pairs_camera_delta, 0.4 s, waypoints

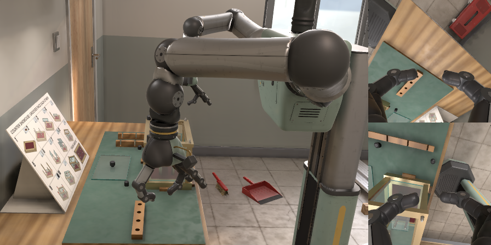R 0 -70 1594, -6 95 31, 94 -5 34, 28, tips 0 -24 129, 23 102 129, 0 22 130, -23 102 129. L -51 165 873, -5 94 32, -78 16 -60, 34, tips 0 27 129, 23 -102 129, 0 -25 131, -23 -100 131. Base. Camera 656, 5 -95 -32

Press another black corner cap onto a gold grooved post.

R: position x=+0 y=+147 z=+56 rotation rx=+0.9 ry=-12.6 rz=-4.6 grip=-1 thumb thumb_x=+0 thumb_y=+0 thumb_z=+0 index index_x=+0 index_y=+0 index_z=+0 middle middle_x=+0 middle_y=+1 middle_z=+0 ring ring_x=+0 ring_y=+0 ring_z=+0 | L: position x=+0 y=+0 z=+0 grip=-1 thumb thumb_x=+0 thumb_y=+0 thumb_z=+0 index index_x=+0 index_y=+0 index_z=+0 middle middle_x=+0 middle_y=+0 middle_z=+0 ring ring_x=+0 ring_y=-4 ring_z=-4 | base forward=+0 left=+0 turn_left=+0.0
